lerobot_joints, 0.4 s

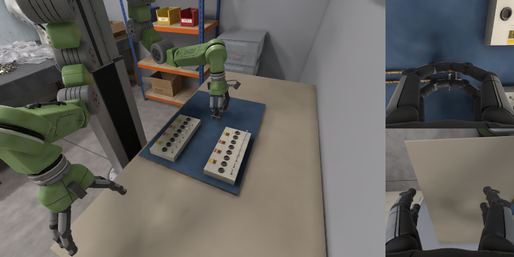R joints 47 -7 53 73 66 -146 -76, 403 -502 91, 18 0 -98, 0 100 0, 126, tips 18 -74 147, 18 74 147, -18 74 147, -18 -74 147. L joints -14 -18 68 57 142 118 -116, 517 84 45, 18 -6 -98, -2 -100 6, 0, tips 18 7 130, 18 -6 130, -18 -7 131, -18 7 131. Torso joints 695. Base. Camera 708 -557 516, -35 67 -66, 90 44 -3
{"right_j1.pos": 47.5, "right_j2.pos": -7.1, "right_j3.pos": 53.1, "right_j4.pos": 72.9, "right_j5.pos": 66.1, "right_j6.pos": -145.5, "right_j7.pos": -75.8, "right_grip.pos": 100, "right_thumb_x.pos": 18.4, "right_thumb_y.pos": -73.9, "right_thumb_z.pos": 146.7, "right_index_x.pos": 18.4, "right_index_y.pos": 73.7, "right_index_z.pos": 146.7, "right_middle_x.pos": -18.4, "right_middle_y.pos": 73.7, "right_middle_z.pos": 146.7, "right_ring_x.pos": -18.4, "right_ring_y.pos": -73.7, "right_ring_z.pos": 146.7, "left_j1.pos": -13.8, "left_j2.pos": -18.2, "left_j3.pos": 67.9, "left_j4.pos": 56.8, "left_j5.pos": 141.7, "left_j6.pos": 117.5, "left_j7.pos": -116.5, "left_grip.pos": 0, "left_thumb_x.pos": 18.4, "left_thumb_y.pos": 6.9, "left_thumb_z.pos": 129.9, "left_index_x.pos": 18.4, "left_index_y.pos": -5.8, "left_index_z.pos": 129.8, "left_middle_x.pos": -18.4, "left_middle_y.pos": -7.4, "left_middle_z.pos": 130.7, "left_ring_x.pos": -18.4, "left_ring_y.pos": 7.1, "left_ring_z.pos": 130.7, "t1.pos": 695.5, "forward.pos": 0.0, "left.pos": 0.0, "turn_left.pos": 0.0}

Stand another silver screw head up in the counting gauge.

{"right_j1.pos": 47.4, "right_j2.pos": -7.0, "right_j3.pos": 53.0, "right_j4.pos": 72.9, "right_j5.pos": 65.9, "right_j6.pos": -145.4, "right_j7.pos": -75.8, "right_grip.pos": 100, "right_thumb_x.pos": 18.4, "right_thumb_y.pos": -73.8, "right_thumb_z.pos": 146.7, "right_index_x.pos": 18.4, "right_index_y.pos": 73.6, "right_index_z.pos": 146.7, "right_middle_x.pos": -18.4, "right_middle_y.pos": 73.6, "right_middle_z.pos": 146.7, "right_ring_x.pos": -18.4, "right_ring_y.pos": -73.6, "right_ring_z.pos": 146.7, "left_j1.pos": -25.6, "left_j2.pos": -37.0, "left_j3.pos": 62.7, "left_j4.pos": 84.1, "left_j5.pos": 143.6, "left_j6.pos": 90.4, "left_j7.pos": -97.1, "left_grip.pos": 0, "left_thumb_x.pos": 18.4, "left_thumb_y.pos": 6.1, "left_thumb_z.pos": 129.0, "left_index_x.pos": 18.4, "left_index_y.pos": -4.3, "left_index_z.pos": 128.9, "left_middle_x.pos": -18.4, "left_middle_y.pos": -4.4, "left_middle_z.pos": 128.7, "left_ring_x.pos": -18.4, "left_ring_y.pos": 4.1, "left_ring_z.pos": 128.7, "t1.pos": 695.5, "forward.pos": -0.1, "left.pos": 0.1, "turn_left.pos": 0.0}
